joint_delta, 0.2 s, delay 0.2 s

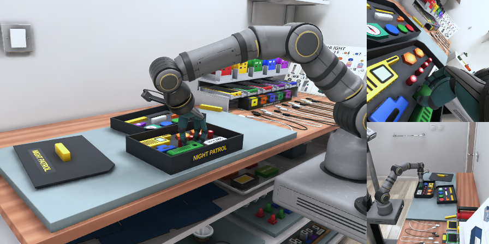R joints -57 42 1 69 -21 101 148, 349 318 60, 2 0 -100, 2 -100 0, 26, tips 13 20 104, 18 58 105, 2 58 105. Torso joints 480. Base. Camera -230 896 360, 70 -66 -29, -68 -73 4

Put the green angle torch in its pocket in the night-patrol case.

R500505500507501488504485t501521493i499487497m500492497
